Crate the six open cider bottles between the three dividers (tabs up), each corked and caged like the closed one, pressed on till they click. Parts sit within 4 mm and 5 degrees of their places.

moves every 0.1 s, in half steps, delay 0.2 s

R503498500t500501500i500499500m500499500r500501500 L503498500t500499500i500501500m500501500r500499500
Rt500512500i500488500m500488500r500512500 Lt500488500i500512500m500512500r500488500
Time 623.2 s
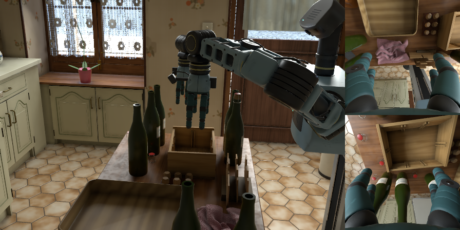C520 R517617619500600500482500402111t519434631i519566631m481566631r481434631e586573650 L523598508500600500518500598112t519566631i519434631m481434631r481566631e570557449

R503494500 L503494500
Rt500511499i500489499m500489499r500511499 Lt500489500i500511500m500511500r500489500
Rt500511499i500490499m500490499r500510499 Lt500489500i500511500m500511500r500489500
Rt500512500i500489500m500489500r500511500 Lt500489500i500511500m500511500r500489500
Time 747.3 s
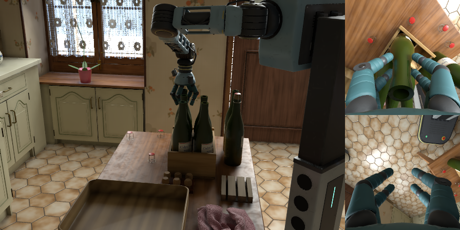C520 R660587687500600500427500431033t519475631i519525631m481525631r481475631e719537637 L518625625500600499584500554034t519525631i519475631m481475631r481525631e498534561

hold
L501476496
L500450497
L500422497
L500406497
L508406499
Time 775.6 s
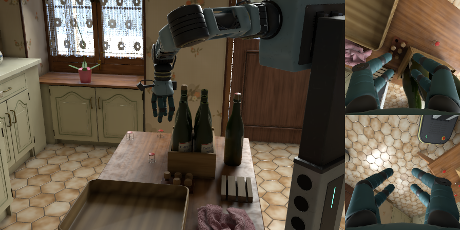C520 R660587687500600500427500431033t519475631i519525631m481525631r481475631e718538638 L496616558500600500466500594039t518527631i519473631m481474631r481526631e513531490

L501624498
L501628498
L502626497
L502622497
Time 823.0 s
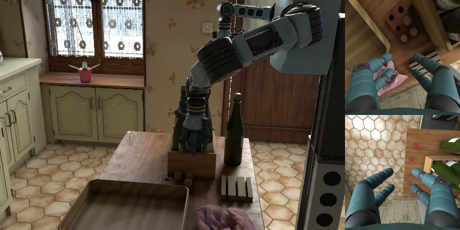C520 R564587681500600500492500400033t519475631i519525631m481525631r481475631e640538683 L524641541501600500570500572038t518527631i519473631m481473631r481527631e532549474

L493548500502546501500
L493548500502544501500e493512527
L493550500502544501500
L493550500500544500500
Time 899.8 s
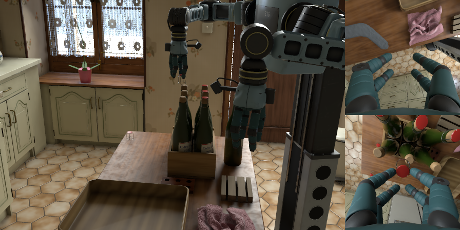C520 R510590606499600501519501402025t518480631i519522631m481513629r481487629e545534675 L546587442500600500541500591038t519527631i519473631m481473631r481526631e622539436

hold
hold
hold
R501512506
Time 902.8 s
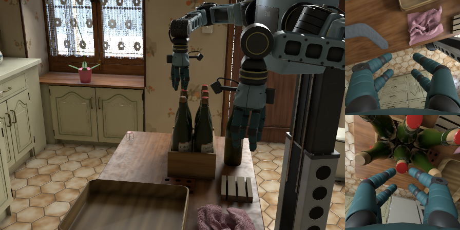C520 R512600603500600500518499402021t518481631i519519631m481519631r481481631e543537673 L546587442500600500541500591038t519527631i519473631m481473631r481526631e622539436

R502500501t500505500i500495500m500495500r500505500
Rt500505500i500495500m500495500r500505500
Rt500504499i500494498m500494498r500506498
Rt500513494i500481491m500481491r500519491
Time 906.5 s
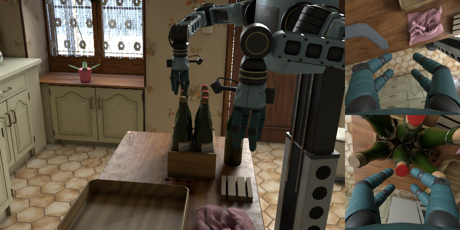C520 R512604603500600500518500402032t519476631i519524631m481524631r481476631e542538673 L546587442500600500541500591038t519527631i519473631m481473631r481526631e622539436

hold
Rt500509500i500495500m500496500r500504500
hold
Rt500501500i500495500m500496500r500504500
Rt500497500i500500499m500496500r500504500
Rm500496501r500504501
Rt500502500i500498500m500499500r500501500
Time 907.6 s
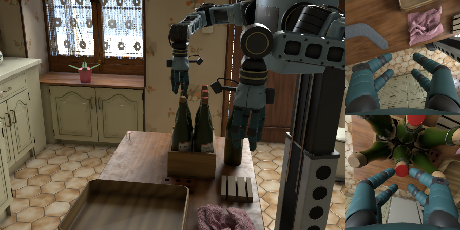C520 R512604603500600500518500402025t519479631i519521631m481516630r481484630e542538673 L546587442500600500541500591038t519527631i519473631m481473631r481526631e622539436

R502490501
R502486501m500499500r500501500
R502486501
hold
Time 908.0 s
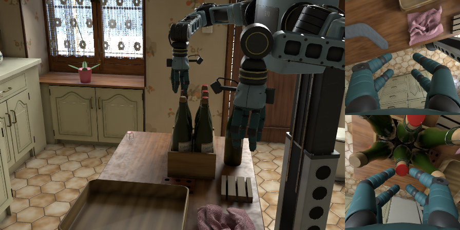C520 R511603603500600500518499402025t519479631i519520631m481513629r481487629e542538673 L546587442500600500541500591038t519527631i519473631m481473631r481526631e622539436

Rt500503500i500496499m500499500r500501500
Ri500497500
Rt500501501i500502502m500503502r500497502
Ri500500501m500500501r500500501
R503490502500504500500t500499501i500501501m500501501r500499501
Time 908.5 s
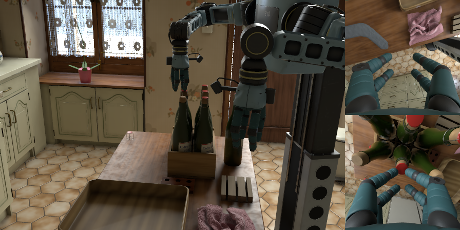C520 R511602603500600500518499402011t519485630i519512629m481513629r481487629e542537673 L546587442500600500541500591038t519527631i519473631m481473631r481526631e622539436

R502474504500508500500t500496500i500505501m500504501r500496501
R495460514502518501500t500493500i500510501m500509501r500491501
R484456530502528501500t500492500i500510501m500510501r500490501
R474462547500536500500
R464472560500542500500i500504500
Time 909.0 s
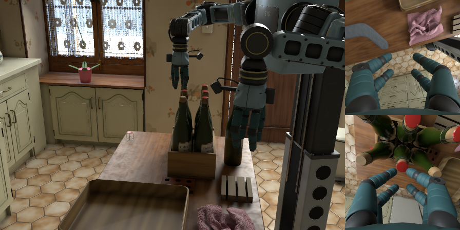C520 R511597604500600500511500401022t519480631i519519631m481519631r481481631e544536674 L546587442500600500541500591038t519527631i519473631m481473631r481526631e622539436

R460484570500544500500
R458494573500544500500
R456498572500544500500
R457500570500544500500
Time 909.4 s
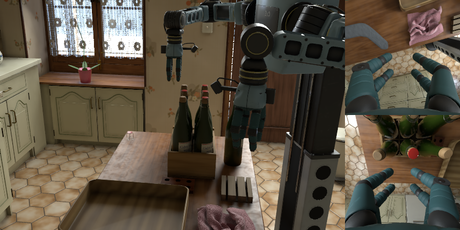C520 R505593613500600500489500401031t519476631i519524631m481524631r481476631e548534677 L546587442500600500541500591038t519527631i519473631m481473631r481526631e622539436

R459502571502546501500
R462506571502546501500
R466514572502544501500
R472526571502544501500
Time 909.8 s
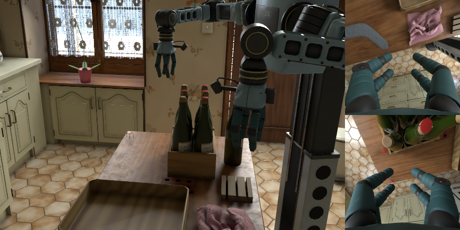C520 R496593628501600499458500409032t519476631i519524631m481524631r481476631e553534679 L546587442500600500541500591038t519527631i519473631m481473631r481526631e622539436

R480538567502544501500
R491552560500544500500
R502562548499544502500
R514570539502544501500
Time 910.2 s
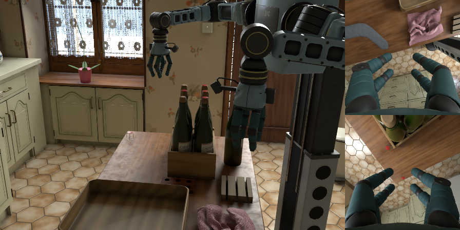C520 R491597639501600500437500422032t519476631i519524631m481524631r481476631e555534680 L546587442500600500541500591038t519527631i519473631m481473631r481526631e622539436

R522572528502544501500
R529574518502544501500
R532574513499546502500
R533574512499546502500
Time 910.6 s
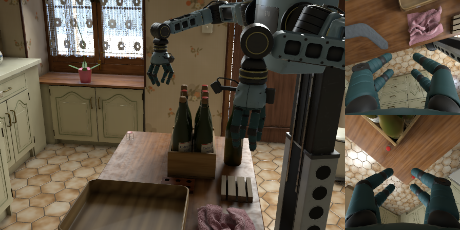C520 R492609646501600500418500442032t519476631i519524631m481524631r481476631e557535681 L546587442500600500541500591038t519527631i519473631m481473631r481526631e622539436

R533574512500544500500
R535574510500544500500
R535574510500544500500
R533574509500544500500
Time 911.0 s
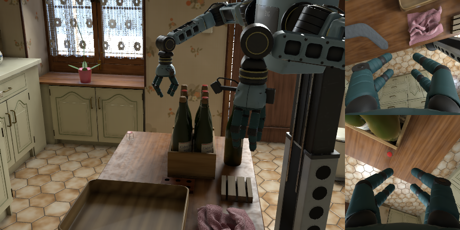C520 R498623648500600500405500468032t519476631i519524631m481524631r481476631e559537682 L546587442500600500541500591038t519527631i519473631m481473631r481526631e622539436

R535576510500544500500
R535576510502544501500e489512495
R535574510500544500500
R532572510499544502500
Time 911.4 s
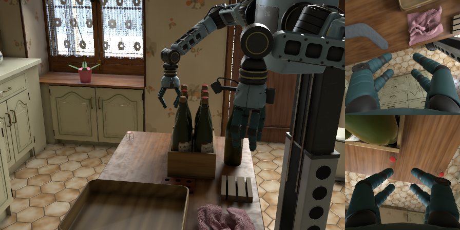C520 R503637650501600500400501495032t519476631i519524631m481524631r481476631e559540681 L546587442500600500541500591038t519527631i519473631m481473631r481526631e622539436

R535574510499544502500
R535576510500544500500
R533572512500544500500
R532570510500542500500
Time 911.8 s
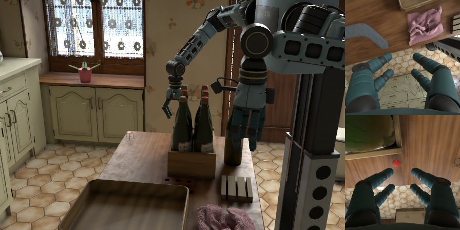C520 R510652652500600500403500526032t519476631i519524631m481524631r481476631e557544680 L546587442500600500541500591038t519527631i519473631m481473631r481526631e622539436

R529560508502536501500
R523548506502528501500
R515530503500518500500
R508514503
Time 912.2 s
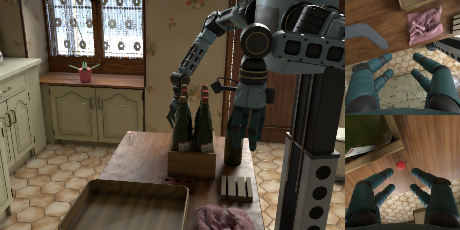C520 R514663654501600500412501547032t519476631i519524631m481524631r481476631e555548678 L546587442500600500541500591038t519527631i519473631m481473631r481526631e622539436

R504504501
hold
hold
hold
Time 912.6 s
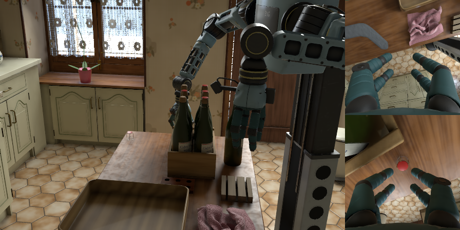C520 R516667654501600500416501554032t519476631i519524631m481524631r481476631e555550677 L546587442500600500541500591038t519527631i519473631m481473631r481526631e622539436

R503502500499508502500
R503504500499516502500
R503508500502524501500
R504512498502528501500
R504514498500528500500
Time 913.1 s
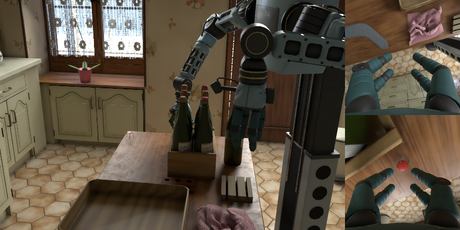C520 R516668654500600499419500559032t519476631i519524631m481524631r481476631e555550677 L546587442500600500541500591038t519527631i519473631m481473631r481526631e622539436

R506516499500526500500
R503520500500520500500
R503524500500512500500
R503524500
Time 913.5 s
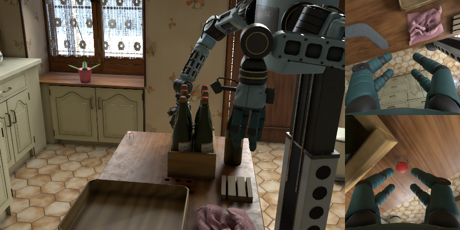C520 R517671654500600500431500573032t519476631i519524631m481524631r481476631e554553676 L546587442500600500541500591038t519527631i519473631m481473631r481526631e622539436

R502520501
hold
R502504501
hold
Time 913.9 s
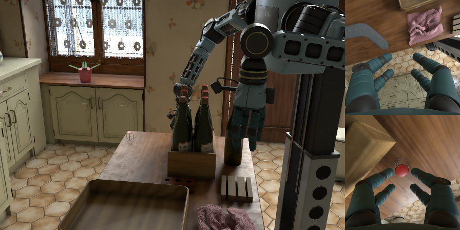C520 R517675654500600500433500574032t519476631i519524631m481524631r481476631e553555674 L546587442500600500541500591038t519527631i519473631m481473631r481526631e622539436

Rt500505500i500495500m500494500r500505500
hold
Rt500505500i500495500r500505500
Rt500499500i500500499m500495500r500505500
Rt500503499i500495498m500496498r500504498
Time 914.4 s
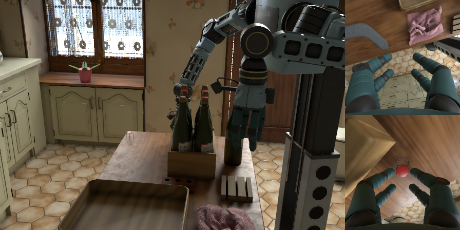C520 R517675654500600500433500574027t519479631i519522631m481520631r481479631e553556674 L546587442500600500541500591038t519527631i519473631m481473631r481526631e622539436

Rt500505499i500492498m500494498r500505498
hold
Rt500505499r500503499
hold
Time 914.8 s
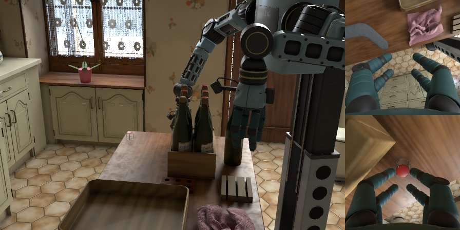C520 R517675654500600500433500574025t519479631i519521631m481515630r481484630e553555674 L546587442500600500541500591038t519527631i519473631m481473631r481526631e622539436

hold
R503478500i500492498
R503452500500498500500
R502420501500496500500
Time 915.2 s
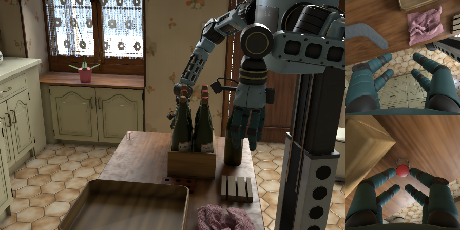C520 R517675654500600500433500574025t519480631i519521631m481512629r481487629e553555674 L546587442500600500541500591038t519527631i519473631m481473631r481526631e622539436

R502400501500494500500
R502384501500494500500
R502378501500492500500
R503374500500492500500
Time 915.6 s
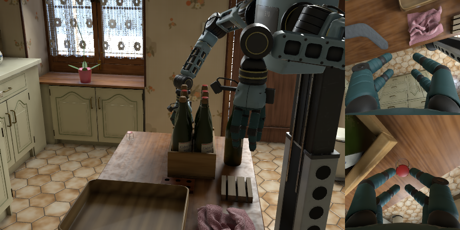C520 R517663654500600500431500573025t519480631i519521631m481512629r481487629e557548679 L546587442500600500541500591038t519527631i519473631m481473631r481526631e622539436

R501374498498492499500
R502374497498492499500
R502374494498490499500
R504374491501490498500
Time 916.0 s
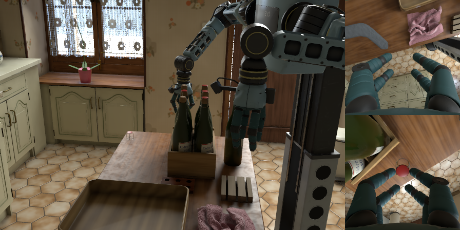C520 R517641654499600500428499569025t519480631i519521631m481512629r481487629e567536684 L546587442500600500541500591038t519527631i519473631m481473631r481526631e622539436

R505374486501492498500e547474506
R505376479500492500500
R506380470498492499500
R509390457498492499500
